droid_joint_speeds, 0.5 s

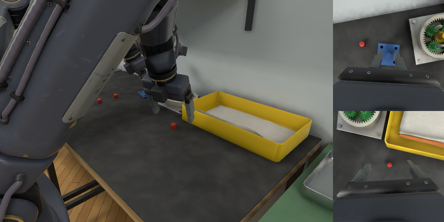R joints 13 28 40 108 -56 48 -138, 491 -105 870, 36 10 -93, 25 -97 0, 98. L joints 20 46 45 82 -61 53 -159, 627 154 859, 41 -13 -90, -32 -95 -1, 32. Torso joints 388. Base. Camera 60 -515 1144, 64 65 -41, 71 -71 -1

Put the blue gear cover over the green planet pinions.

[0.00, 0.00, 0.00, 0.00, 0.00, 0.00, 0.00, 0.11, 0.01, 0.03, -0.02, 0.02, -0.01, -0.04, 0.01, 0.71, 0.000, 0.000, 0.000, 0.000]
